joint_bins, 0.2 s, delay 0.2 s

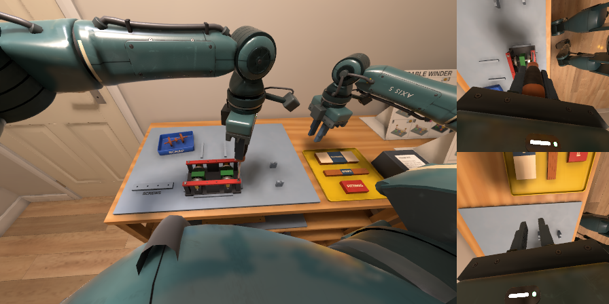R joints 76 82 -71 107 -90 96 -61, 391 -430 157, -1 0 -100, -100 8 0, 23. L joints 109 -9 -93 84 109 -87 -32, 348 -137 224, 0 1 -100, -83 56 0, 29. Torso joints 391. Base. Head -18 47. Camera 105 -25 499, 65 -21 -73, -31 -95 0

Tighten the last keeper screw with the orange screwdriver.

128 128 128 128 128 129 128 53 123 128 134 128 121 122 42 0 127 128 128 128 128 128
